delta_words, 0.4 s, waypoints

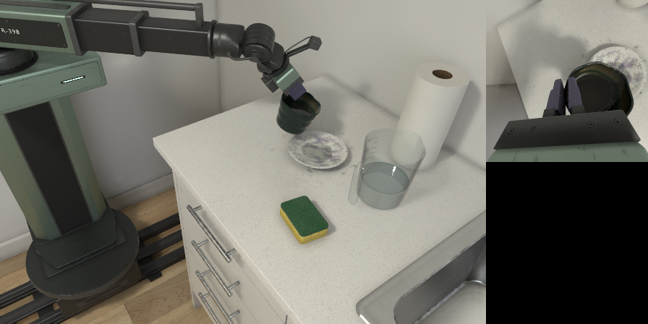R 136 521 872, 55 80 26, 37 5 -93, 9. Base. Camera 650, 0 66 75, 100 0 0

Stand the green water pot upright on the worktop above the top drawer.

R left 36 up 29 away 109 tipnear 4 ccw 9 tipright 16 close 4 B500500500
